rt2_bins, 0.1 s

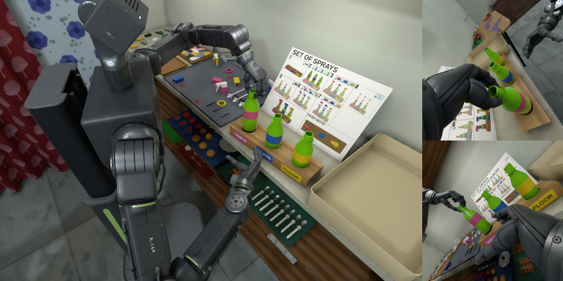R 375 -72 937, -15 99 0, 99 15 0, 81, tips 13 -10 103, 18 89 104, 3 90 105, -11 90 102, -24 88 86. L 468 113 1042, 0 -2 -100, -57 82 -2, 20, tips 13 -20 105, 20 -52 105, 5 -53 106, -9 -36 47, -18 -35 43. Base. Camera 181 -604 1569, 12 69 -71, 98 -21 -4

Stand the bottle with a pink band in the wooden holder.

0 128 128 128 128 128 128 0 128 128 128 128 128 128 128 128 128 128 128 128 128 128 128 128 128 128 130 127 128 239 128 128 128 128 128 128 128 128 128 128 128 128 128 128 128 128 128 128
